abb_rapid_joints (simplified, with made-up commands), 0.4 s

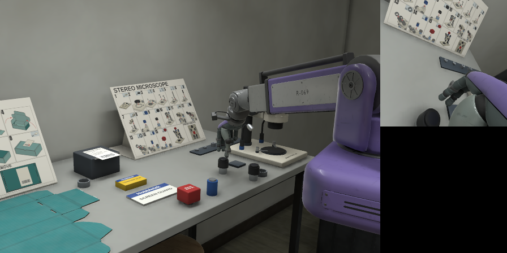R joints 35 76 86 -9 -40 15, 593 -379 85, 0 1 -100, 71 -70 0, 50, tips 15 15 122, 24 80 123, 6 80 123, -9 31 79, -18 32 70. Torso joints 700. Base. Camera -58 901 530, 51 -82 -24, -85 -53 3
MoveAbsJ [34.6,76.3,85.7,-8.9,-40.0,15.2], v10, fine, tool0;
g_MoveTo 50.1;
Set_thumb [15.2,14.9,121.9];
Set_index [23.8,80.0,123.0];
Set_middle [6.2,80.0,122.7];
Set_ring [-8.6,31.0,78.5];
Set_little [-18.2,32.2,70.3];
Set_torso [699.6];
Set_base [0.0,0.0,0.0];

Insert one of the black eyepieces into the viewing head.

MoveAbsJ [34.8,76.1,87.5,-8.7,-39.9,15.0], v20, fine, tool0;
g_MoveTo 50.6;
Set_thumb [15.2,14.3,122.2];
Set_index [23.8,80.4,123.0];
Set_middle [6.2,80.3,122.7];
Set_ring [-8.7,30.8,78.2];
Set_little [-17.7,32.5,70.3];
